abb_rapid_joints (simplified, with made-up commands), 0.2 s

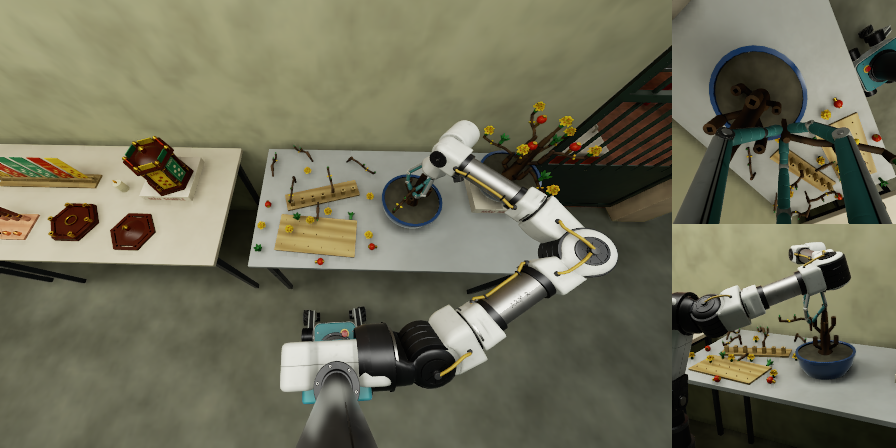R joints 129 61 -118 107 109 -81 -70, 572 -330 253, 8 12 -99, -38 92 8, 9, tips 0 -8 198, 11 6 198, -11 6 198. Torso joints 323. Base. Head -3 65. Camera 86 -13 1045, 41 -2 -91, -5 -100 -1
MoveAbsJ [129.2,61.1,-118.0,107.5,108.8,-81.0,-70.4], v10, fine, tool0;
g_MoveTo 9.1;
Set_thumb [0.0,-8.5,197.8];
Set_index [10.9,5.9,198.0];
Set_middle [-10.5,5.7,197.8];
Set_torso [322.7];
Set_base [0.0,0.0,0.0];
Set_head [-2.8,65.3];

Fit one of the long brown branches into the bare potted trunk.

MoveAbsJ [128.5,62.1,-118.1,105.4,108.6,-81.2,-78.9], v100, fine, tool0;
g_MoveTo 0.0;
Set_thumb [0.0,-1.5,195.3];
Set_index [-0.6,-1.1,193.0];
Set_middle [0.0,0.7,193.8];
